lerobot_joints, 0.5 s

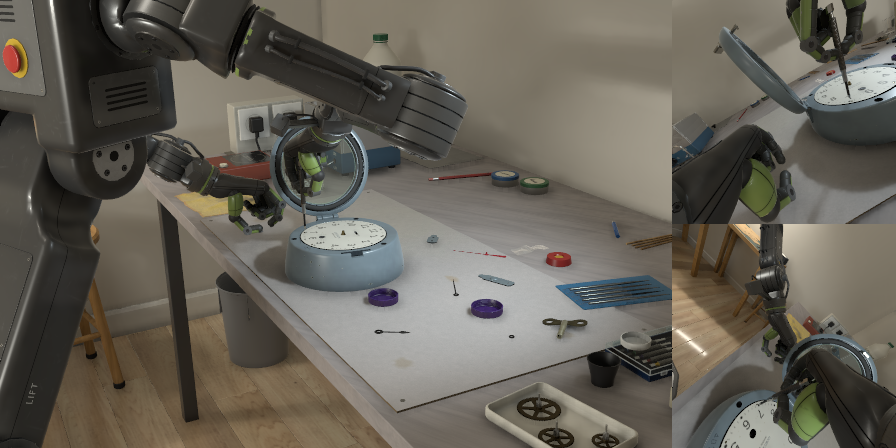R joints 49 50 -72 114 68 -44 -14, 406 -88 128, 8 8 -99, 33 94 10, 0, tips 17 35 106, 19 52 108, 7 45 63, -10 43 56, -22 41 51. L joints 49 40 -97 99 -13 -25 93, 449 45 26, 16 -34 -93, -83 47 -31, 3, tips 17 -34 107, 18 -60 107, 6 -43 74, -10 -40 66, -21 -39 59. Torso joints 471. Base. Camera -638 -989 554, 74 59 -33, 61 -79 -4
{"right_j1.pos": 49.1, "right_j2.pos": 50.4, "right_j3.pos": -72.0, "right_j4.pos": 114.1, "right_j5.pos": 67.7, "right_j6.pos": -44.1, "right_j7.pos": -14.1, "right_grip.pos": 0, "right_thumb_x.pos": 17.1, "right_thumb_y.pos": 35.4, "right_thumb_z.pos": 106.3, "right_index_x.pos": 19.0, "right_index_y.pos": 52.4, "right_index_z.pos": 107.9, "right_middle_x.pos": 6.6, "right_middle_y.pos": 44.7, "right_middle_z.pos": 62.8, "right_ring_x.pos": -10.4, "right_ring_y.pos": 42.9, "right_ring_z.pos": 56.1, "right_little_x.pos": -21.7, "right_little_y.pos": 41.5, "right_little_z.pos": 51.1, "left_j1.pos": 49.3, "left_j2.pos": 40.4, "left_j3.pos": -96.6, "left_j4.pos": 98.6, "left_j5.pos": -13.4, "left_j6.pos": -25.3, "left_j7.pos": 92.6, "left_grip.pos": 3, "left_thumb_x.pos": 17.4, "left_thumb_y.pos": -33.9, "left_thumb_z.pos": 106.6, "left_index_x.pos": 18.3, "left_index_y.pos": -59.7, "left_index_z.pos": 107.4, "left_middle_x.pos": 6.1, "left_middle_y.pos": -43.4, "left_middle_z.pos": 74.2, "left_ring_x.pos": -10.0, "left_ring_y.pos": -40.2, "left_ring_z.pos": 66.2, "left_little_x.pos": -21.4, "left_little_y.pos": -39.3, "left_little_z.pos": 59.4, "t1.pos": 471.4, "forward.pos": 0.0, "left.pos": 0.0, "turn_left.pos": 0.0}

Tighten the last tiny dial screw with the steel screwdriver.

{"right_j1.pos": 49.2, "right_j2.pos": 50.2, "right_j3.pos": -72.6, "right_j4.pos": 113.1, "right_j5.pos": 70.3, "right_j6.pos": -43.8, "right_j7.pos": -18.1, "right_grip.pos": 0, "right_thumb_x.pos": 18.4, "right_thumb_y.pos": 48.3, "right_thumb_z.pos": 98.4, "right_index_x.pos": 22.0, "right_index_y.pos": 40.5, "right_index_z.pos": 99.9, "right_middle_x.pos": 6.6, "right_middle_y.pos": 44.8, "right_middle_z.pos": 62.8, "right_ring_x.pos": -10.6, "right_ring_y.pos": 43.0, "right_ring_z.pos": 55.8, "right_little_x.pos": -21.2, "right_little_y.pos": 41.2, "right_little_z.pos": 51.7, "left_j1.pos": 49.3, "left_j2.pos": 40.3, "left_j3.pos": -96.6, "left_j4.pos": 98.5, "left_j5.pos": -13.4, "left_j6.pos": -25.2, "left_j7.pos": 92.6, "left_grip.pos": 3, "left_thumb_x.pos": 17.3, "left_thumb_y.pos": -33.7, "left_thumb_z.pos": 106.7, "left_index_x.pos": 18.2, "left_index_y.pos": -59.8, "left_index_z.pos": 107.5, "left_middle_x.pos": 6.0, "left_middle_y.pos": -43.3, "left_middle_z.pos": 73.4, "left_ring_x.pos": -10.0, "left_ring_y.pos": -40.2, "left_ring_z.pos": 66.2, "left_little_x.pos": -21.1, "left_little_y.pos": -39.3, "left_little_z.pos": 59.5, "t1.pos": 471.4, "forward.pos": 0.0, "left.pos": 0.0, "turn_left.pos": 0.0}
